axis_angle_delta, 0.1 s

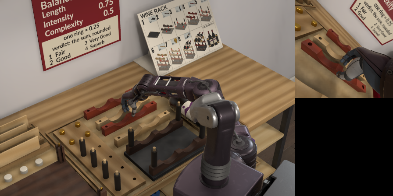R 645 -389 63, 0 0 -100, 98 -21 0, 28, tips 13 19 105, 20 60 106, 6 59 106, -8 34 56, -18 33 50. Base. Camera -291 673 1209, 50 -62 -61, -78 -62 -1

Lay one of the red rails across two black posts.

position: 0.0 -0.1 -1.2; rotation: 0.24 -0.84 0.49 0.1; thumb: 0.0 0.0 0.0; index: 0.0 0.0 0.0; middle: 0.0 0.0 0.0; ring: 0.0 0.0 0.0; little: 0.0 0.0 0.0
